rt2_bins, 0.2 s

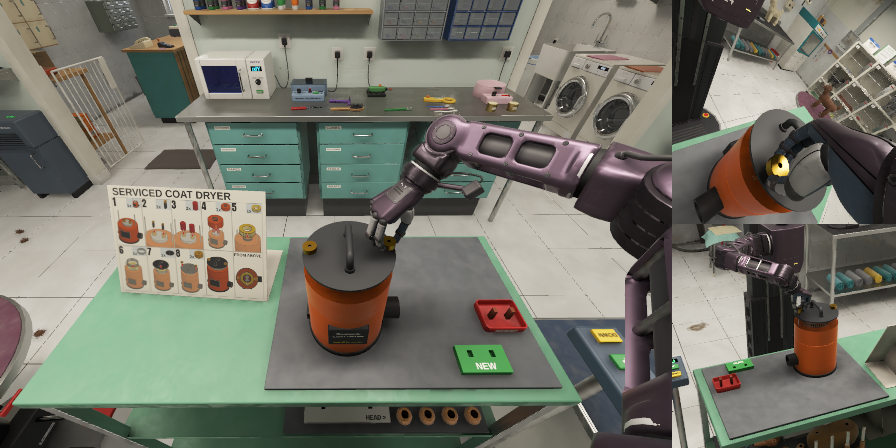R 483 -135 294, 0 0 -100, -33 94 0, 20, tips 13 22 104, 20 55 105, 6 54 105, -8 36 47, -18 35 43. Base. Camera 135 -9 654, 75 -6 -66, -8 -100 0

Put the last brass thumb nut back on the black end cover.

0 128 128 125 128 128 128 242 128 128 128 128 128 128 128 128 128 128 128 128 128 128 128 128 128 128
